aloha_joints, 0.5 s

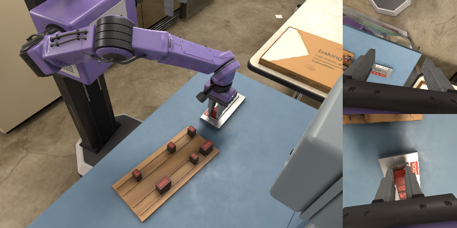R joints 120 -2 41 73 -20 -71 -13, 551 -8 55, 0 -1 -100, -98 19 0, 23. L joints 154 55 71 127 0 -121 111, 298 169 311, 0 0 -100, 0 100 0, 94. Torso joints 653. Camera 698 -629 773, -30 57 -76, 88 47 0
[2.679, 0.967, 1.245, 2.219, -0.004, -2.111, 1.930, 1.00, 2.087, -0.042, 0.708, 1.276, -0.352, -1.233, -0.220, 0.24, 0.653]

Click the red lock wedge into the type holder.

[2.678, 0.967, 1.244, 2.218, -0.005, -2.111, 1.929, 1.00, 2.075, -0.041, 0.703, 1.277, -0.361, -1.212, -0.227, 0.00, 0.653]
